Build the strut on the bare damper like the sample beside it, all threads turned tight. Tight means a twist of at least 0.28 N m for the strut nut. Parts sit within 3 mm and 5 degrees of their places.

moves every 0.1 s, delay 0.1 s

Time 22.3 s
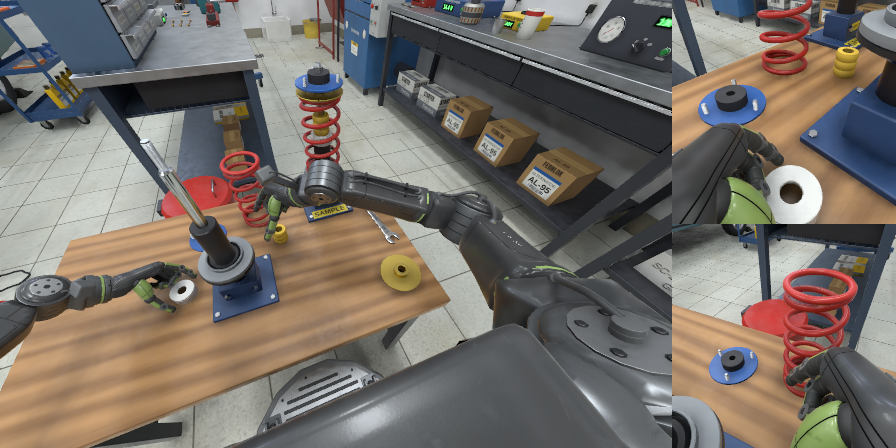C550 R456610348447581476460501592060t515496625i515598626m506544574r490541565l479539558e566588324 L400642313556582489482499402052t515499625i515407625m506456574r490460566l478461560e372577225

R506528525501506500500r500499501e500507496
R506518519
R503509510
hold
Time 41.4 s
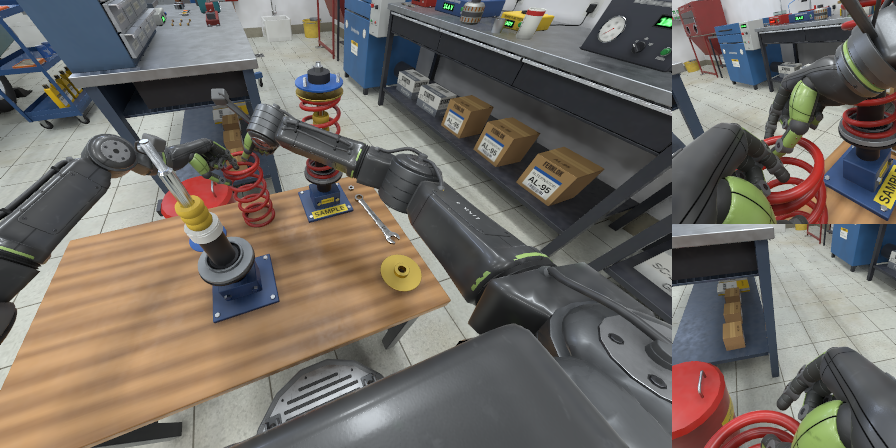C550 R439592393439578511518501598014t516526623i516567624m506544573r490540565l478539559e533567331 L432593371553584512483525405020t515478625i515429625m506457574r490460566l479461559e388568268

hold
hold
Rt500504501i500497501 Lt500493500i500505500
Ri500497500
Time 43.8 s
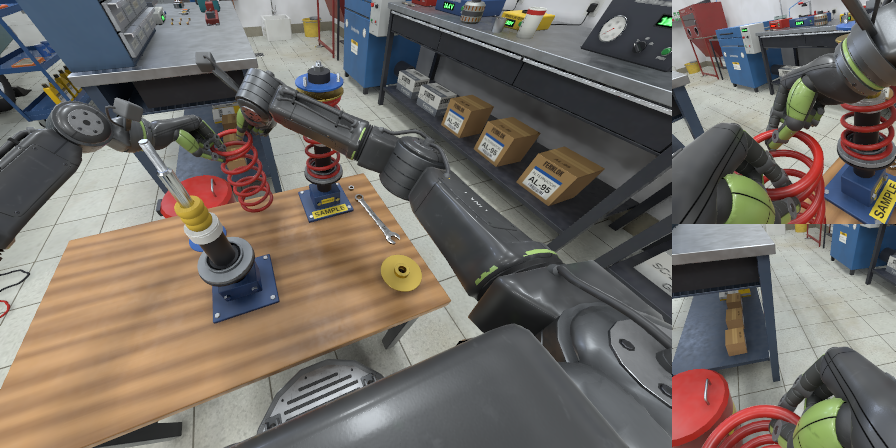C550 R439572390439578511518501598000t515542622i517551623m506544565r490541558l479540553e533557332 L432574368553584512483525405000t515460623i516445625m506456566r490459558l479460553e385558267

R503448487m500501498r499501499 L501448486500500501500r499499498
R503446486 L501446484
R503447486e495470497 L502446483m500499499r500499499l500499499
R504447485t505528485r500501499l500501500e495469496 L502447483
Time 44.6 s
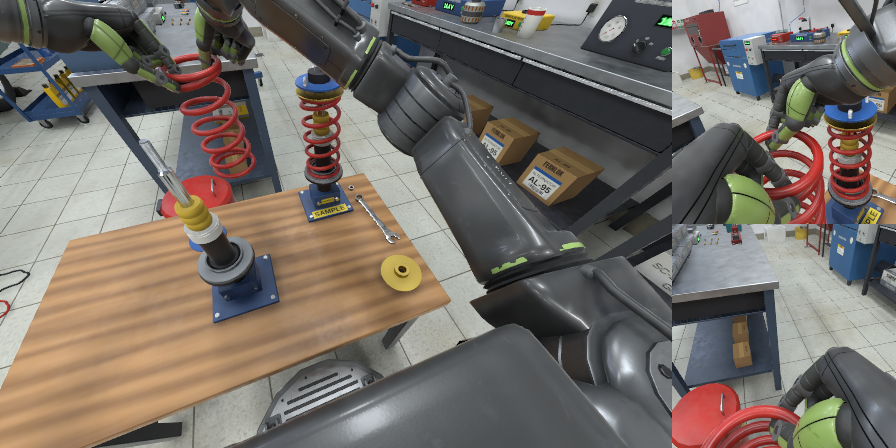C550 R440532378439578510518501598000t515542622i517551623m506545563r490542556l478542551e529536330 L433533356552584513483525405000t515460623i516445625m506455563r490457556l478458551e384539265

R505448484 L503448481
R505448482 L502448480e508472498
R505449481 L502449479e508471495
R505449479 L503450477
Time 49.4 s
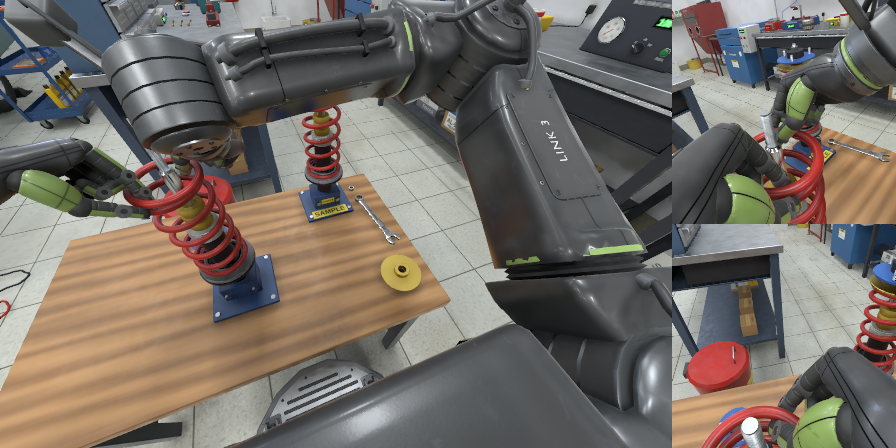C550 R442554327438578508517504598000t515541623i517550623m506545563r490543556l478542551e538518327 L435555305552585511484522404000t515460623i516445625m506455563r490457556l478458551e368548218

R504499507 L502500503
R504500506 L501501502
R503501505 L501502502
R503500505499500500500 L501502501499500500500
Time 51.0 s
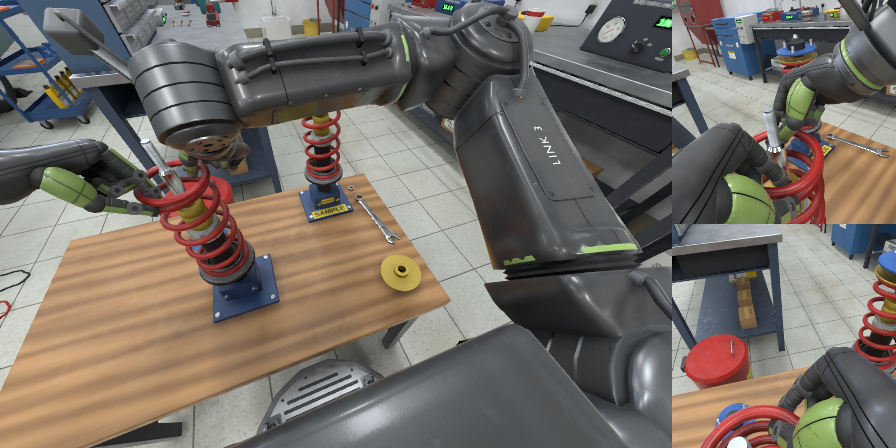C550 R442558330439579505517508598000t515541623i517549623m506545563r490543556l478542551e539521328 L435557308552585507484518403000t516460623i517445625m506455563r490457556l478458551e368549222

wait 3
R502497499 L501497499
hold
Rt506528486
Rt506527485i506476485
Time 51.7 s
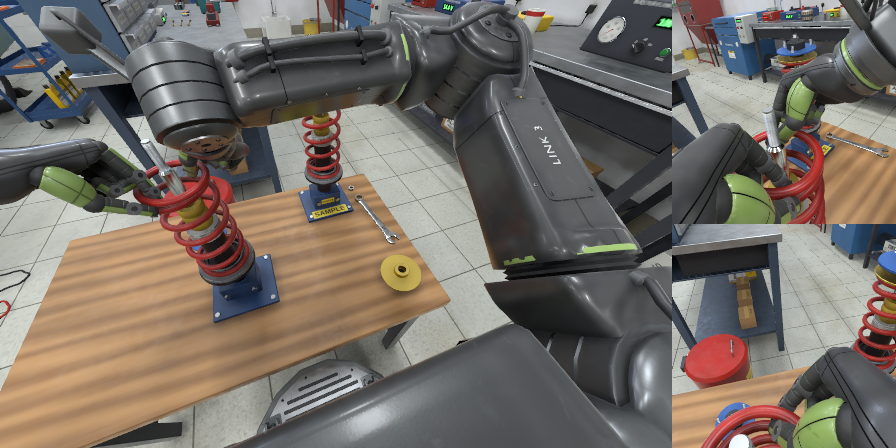C550 R442558330439579505518508598000t515541623i517550623m506545563r490543556l478542551e538521328 L435557308552585507484518403000t515460624i517445625m506455563r490457556l478458551e368549222

hold
R502499499t502512493i503489494 L502499499t502485494i503519492
Rt500497500i501503501 Lt501500500i500501500
Rt499494500i499506501 Lt500502500i499498500
Rt499492500i497507501 Lt498504500i498496500
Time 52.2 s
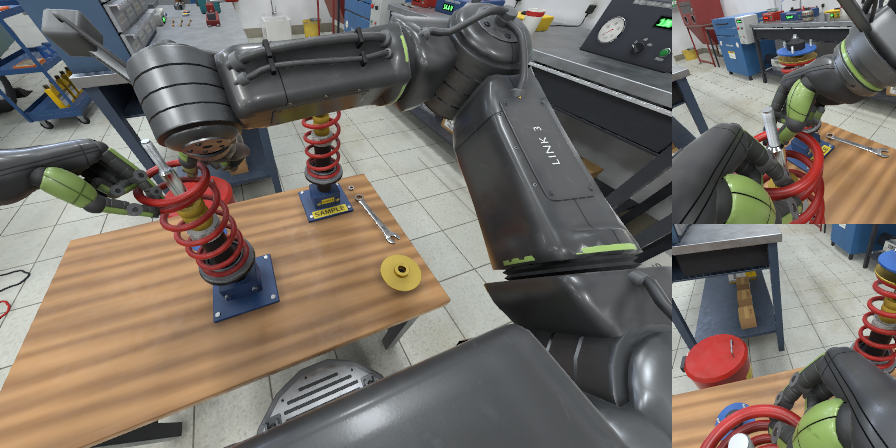C550 R442558330439579505518508598000t515540622i520552624m506545563r490543556l478542551e538521328 L435557308552585507484518403000t516462624i518444626m506455563r490457556l478458551e368549222

Rt500487501i498511501m500499503r500499502l500499501 L501499499t499510500i498491499m500500502r500501502l500501501
Rt500489501i498513501m500498505r500497503l500500503 Lt499511500i498490498m500500504r500504503l501502505
Rt500492502i498509501m500500506r500499505l500499504 Lm500501504r500501505l500501504
Rt500497501m500500506r500499503 Li499497500m500501507r500501503l500501503
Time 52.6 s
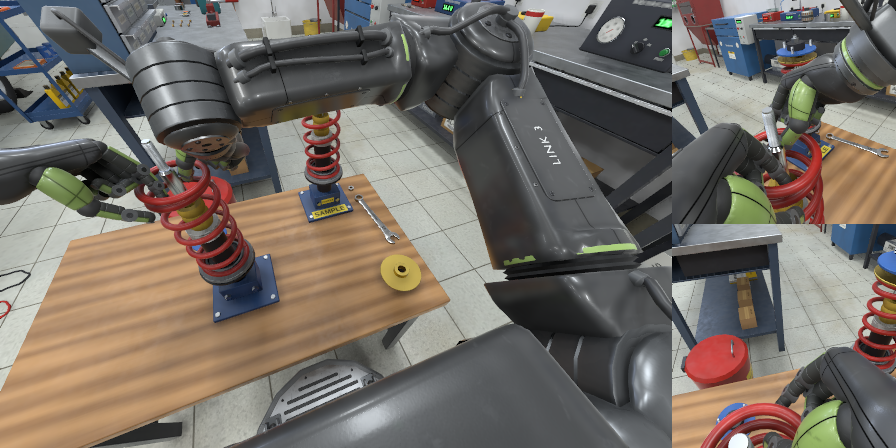C550 R442557330439579505517508598014t515526623i516567625m506544567r490541559l478541554e538521329 L435557308552585507484518403013t515472624i515432624m506456566r490460559l478460554e368549222

Rm500500507r500499506l501498505 Li500500501m500500504r500499505l500501504
Rm500500507r500499505 Lm500499504l501501504
R505499501i499500500m499499506r500500504 L498496500m500500502
R513495502m499500505l500500502 L491491501m500500502r500500502
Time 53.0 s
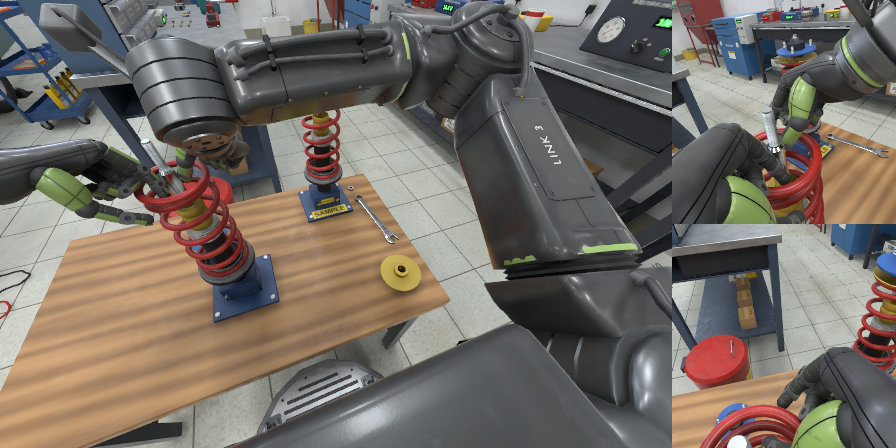C550 R442557330439579505518508598016t515525624i516568626m507544573r490540565l479539558e538521329 L435557308552585507484518403015t515473624i515432625m507456571r490459564l479461558e368549222

R524492503r500500501 L482488504m500500502l500500501
R534492502m500501499 L475489510
R543498502500497500500t499502500 L469496518500500501500m500500502r500501501
R553506504500494498500t494506500e557509500 L463508525499498503500
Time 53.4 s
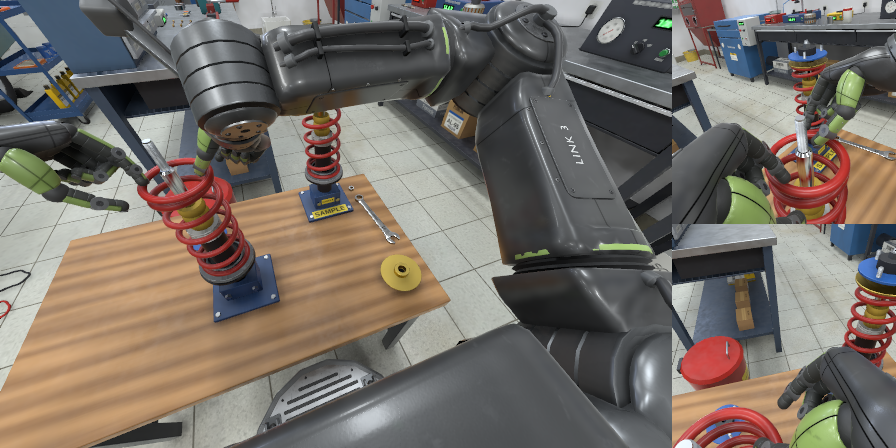C550 R452554331438578504516508598023t525518625i515568626m506544575r490540566l478539560e547521330 L427553311553585507483518403016t515474624i516429626m507456573r490459565l478461559e368549223

R559516506500491496500t483511500e566516497 L459518531498496505500i497504499
R553518505500487497500t491506499e568523492 L463529533497496505500
R548520505500484497500t499501500e568527485 L460542536496494507500i496496501
R489500503500501499500t501499500e494499502 L493503504500500499500i494492502 B500500500
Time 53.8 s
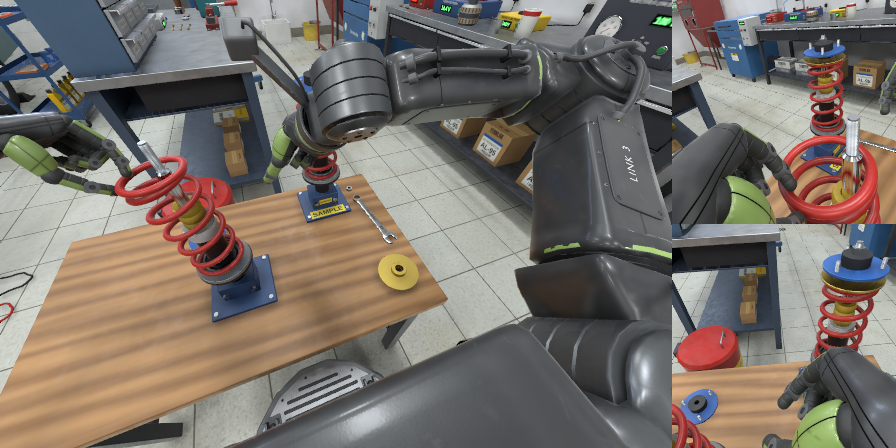C550 R477561333441580494498507600014t514528624i515568626m506544574r490540566l478539560e578531328 L415554321550586507482519403011t514474624i520441624m507456574r490460566l478461560e365550230

Re465485509 Lt502490498i497502499m500500498r500500499l501499499
Lt503480495i500512496m500500497r500500497l501500497
Lt503476492i500517493m500500497l501500497
L494505503t504479493m500500497r500500497
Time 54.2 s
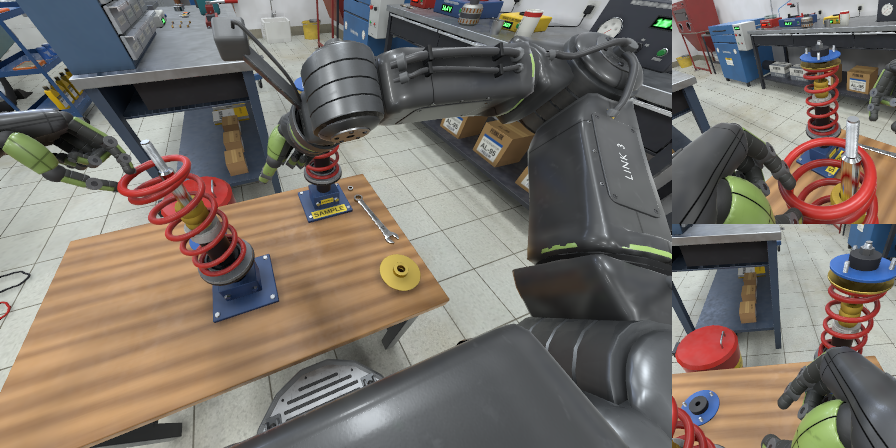C550 R471559333441580498505507600015t515526624i515568626m506544574r490540566l478539560e571527329 L418554321552585507480520404005t512469623i520440624m507456572r490460564l479461558e368550229

Lt506480494i500518493m500500497r500500497l501500497
L493505502m500500497
L494505502m500500497r500500497l500500498
L495504502m500500497r500500497l500500498
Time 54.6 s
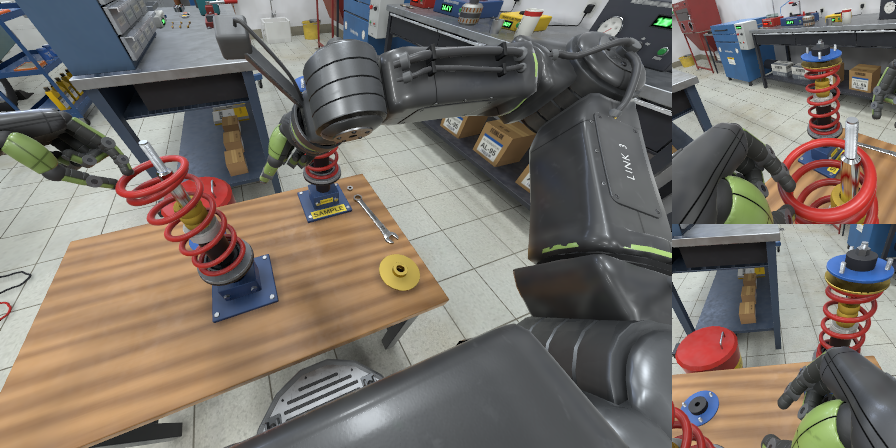C550 R471559332440580498506507600015t515526624i515568626m506544574r490540566l478539560e571527329 L418554321552585507481520404001t508465622i519442624m507456568r491460561l480461555e367550229

L496503501
L497503501m500500497r499499498l500499498
hold
L498502501
L499501500m500499498r500499499l500499499
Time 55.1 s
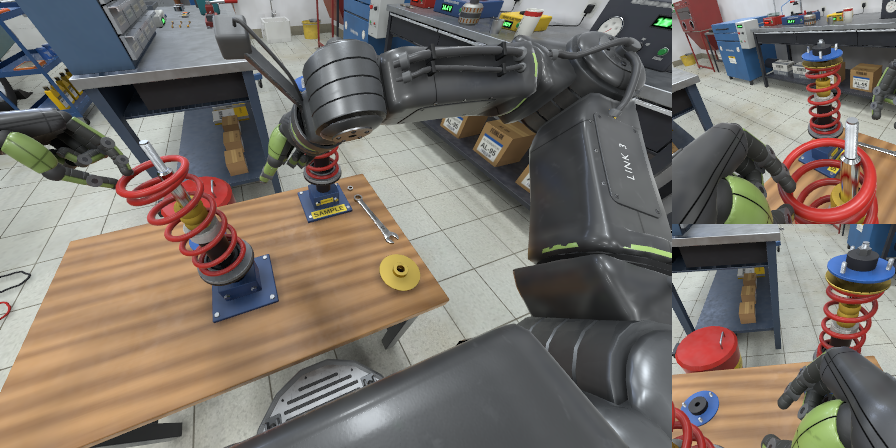C550 R471559332440580498506507600015t515526624i515568626m506544574r490540566l478539560e571527329 L418554320552585507481519404000t508464622i519443624m507456564r490459557l479460552e368550229

Lt509484494i500514493
L500502500t509493498i499505497r500499499l500499499
L501502500t509497500i499501499r500499499l500499499
L503502499499499501500t510500501i499499500r500498499
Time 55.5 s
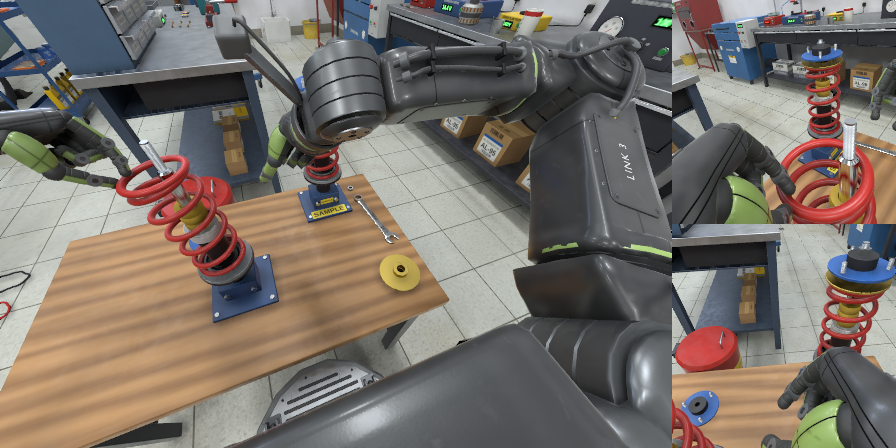C550 R471559332440580498506507600015t515526624i515568626m506544574r490540566l478539560e571527329 L419554320552585507481519404000t506464621i518444623m507455563r490458556l478459551e368550229

L505502499t509502501i498497501r500499500
L506502498t508503501i498496501m500500502r500500501l501500501
L506502498t506502501i498496501m500501503r500501503l501501503
L506502498t505502501i499497501m500501504r500501503l501501503
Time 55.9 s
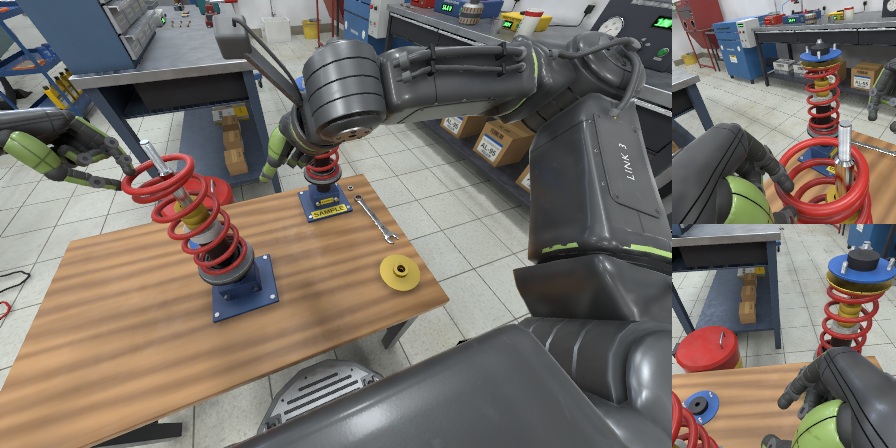C550 R471559332440580498506507600015t515526624i515568626m506544574r490540566l478539560e572527329 L421553319551586507482519404005t511468623i517441624m507455564r490458557l478458551e368550229

L505503499i499497501m500501504r500501503l500501503
L505503499t503501501i499497501m500500504r500501503l500501503
L506503498r500501503
L506503498m500500502l501501502
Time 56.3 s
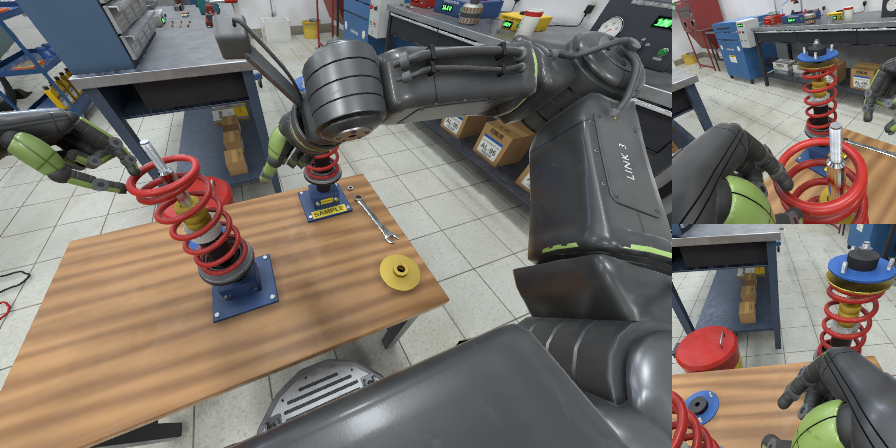C550 R471559332440580498506507600015t515526624i515568626m506544574r490540566l478539560e572527329 L422553319551586507482519404008t514471624i517440624m507456568r490459560l478460555e368550229

L506504499i499497501m500500502r500500502
L505504499l500500501
L506504499l500500501
Lt501499500i499496501m499500501
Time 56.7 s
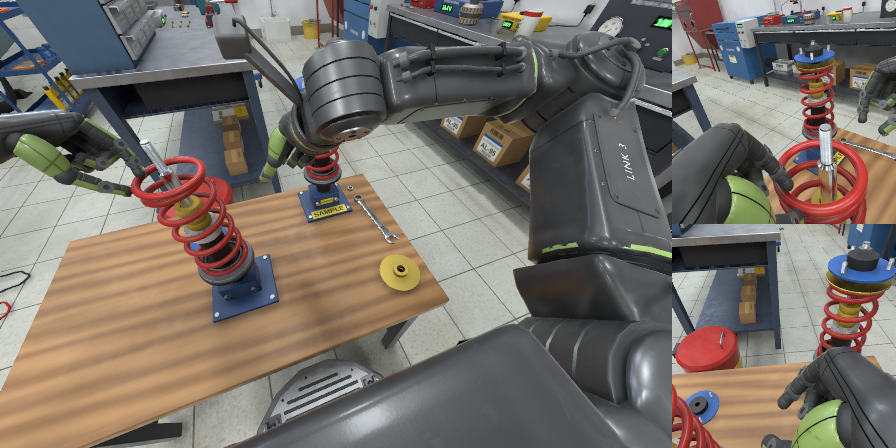C550 R471559332440580498506507600015t515526624i515568626m506544574r490540566l478539560e572527329 L425553318551586507482519404009t514472624i517440624m507456571r490459563l479461557e368550228

hold
Lr500500501
hold
hold
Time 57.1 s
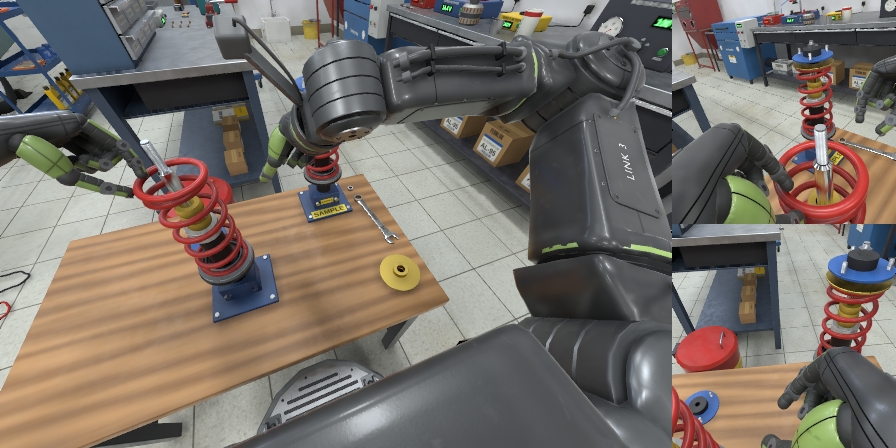C550 R471559332440580498506507600015t515526624i515568626m506544574r490540566l478539560e572527329 L425553318551586507482519404009t514472625i517440624m506456571r490459564l479461557e368549229

L501501501
L500497501m500500501
L498490501
L497482500
L497479499t501502500i499496501m500500502r500500502l500500502
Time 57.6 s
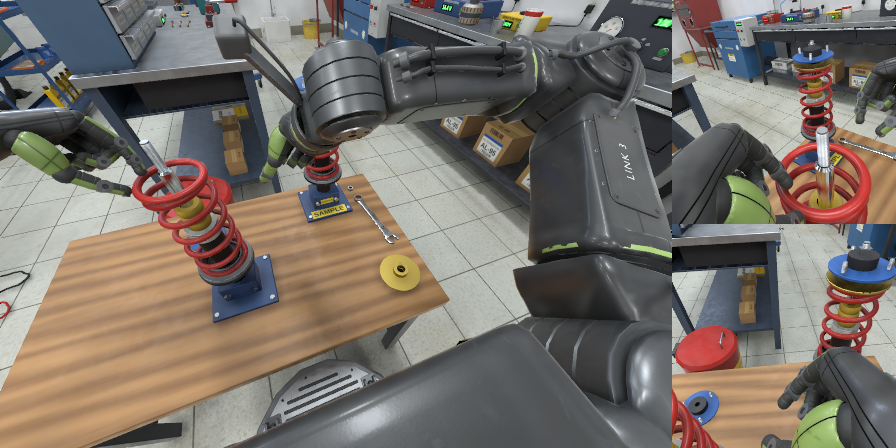C550 R471559332441580498506507600015t515526624i515568626m506544574r490540566l478539560e572527328 L425552318551586507482518403011t514472625i516437625m506456572r490459564l479461557e368549229

L497479498i499496500
L498485498t500502500
hold
hold
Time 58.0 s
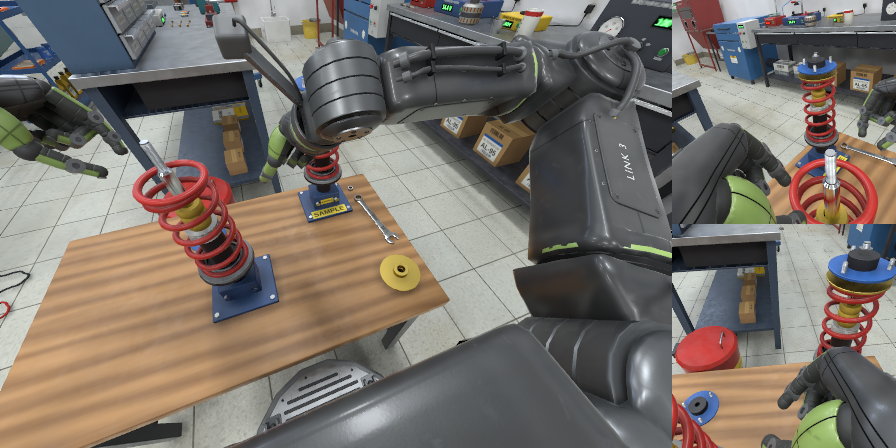C550 R471559332441580498506507600015t515526624i515568626m506544574r490540566l478539560e572527328 L423544317551586507482518403014t515474625i515433625m506456574r490459566l479461559e369547231

R508504499500498500500t500496500i500504500 L497501501t500503500i500497500
R515509499500495499500t500484500i500515500 L492504503t500515500i500485500
R517510499500492499500t500483500i500517500 L489506505499499501500t500521500i500479500
R516509499501489499500t500487500 L487507507499499502500i500484500
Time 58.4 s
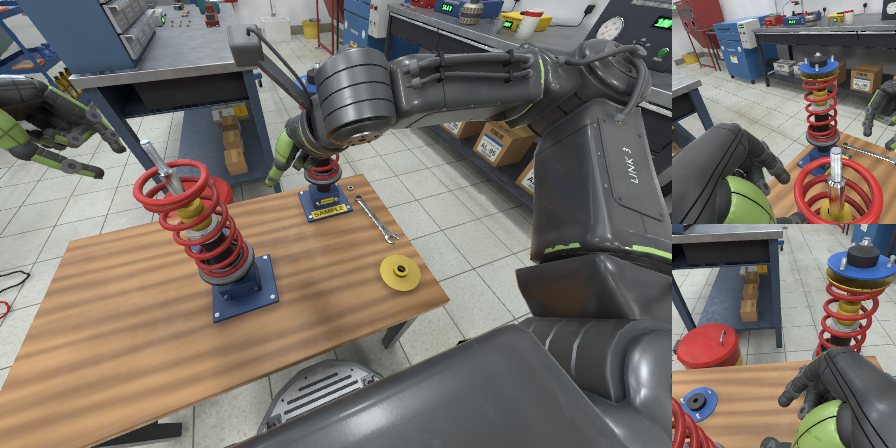C550 R474561332441581496502507600023t515521625i515574626m506544574r490540566l478539560e576529328 L421545318551586507482518403021t515478625i515428625m506456574r490459566l479461559e369547231

R515508500501487499500 L485510508499498503500
R514507500501486498500 L484513509499497503500
R514507500501485498500 L484517511499497504500
R514508500501484498500i500499500 L485521513498497504500
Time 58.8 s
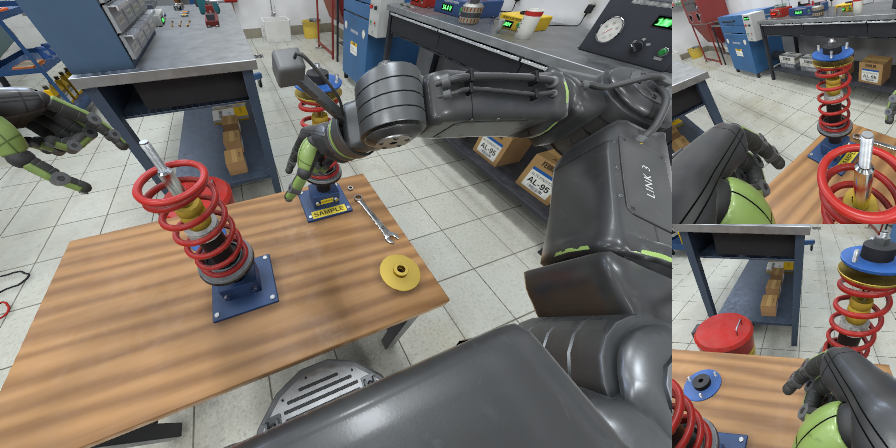C550 R480565332445582486484506599041t515508625i515586626m506544574r490540566l478539560e586535324 L414550322548588507484516403045t515495625i515412625m506456574r490459566l479461559e368548231

R515509500501483497500 L487525514498497504500
R516509500501482497500 L490526515498497504500
R516509500502482498500 L492527514498497504500
R516509500502482498500 L493527514498497504500
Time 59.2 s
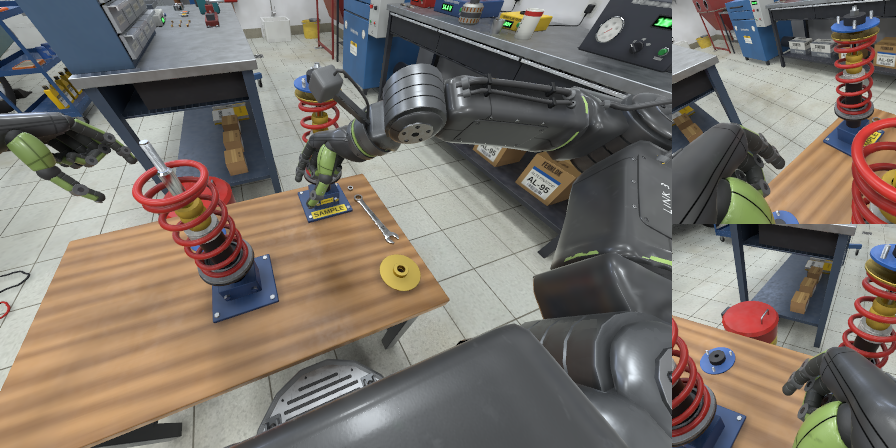C550 R488570332454585473457505590041t515508625i515585626m506544574r490540566l478539560e598542319 L407562329542591506488511401046t515495625i515412625m506456574r490459566l479461559e369551235

R516509500502482498500 L493528514499497503500
R517510500502482498500 L494528514499498503500e502506508
R517510500502482499500 L495528513498498503500e502504508
R518511499503482499500 L495528514499497503500
